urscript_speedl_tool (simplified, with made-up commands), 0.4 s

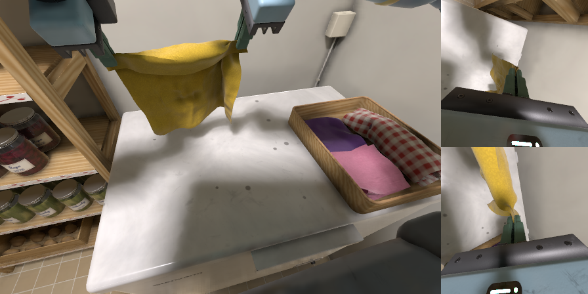R 40 115 377, -15 84 52, -21 -54 81, 2. L -189 120 312, -15 84 52, -21 -54 81, 2. Base. Camera 391, 0 74 67, 100 0 0

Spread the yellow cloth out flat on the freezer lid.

right: speedl(in_tool([0.000, 0.000, 0.000, 0.00, 0.00, 0.00]), a=5)
right: rq_move(253)
left: speedl(in_tool([0.000, 0.000, 0.000, 0.00, 0.00, 0.00]), a=5)
left: rq_move(255)
set_base([0.000, 0.000, 0.000])
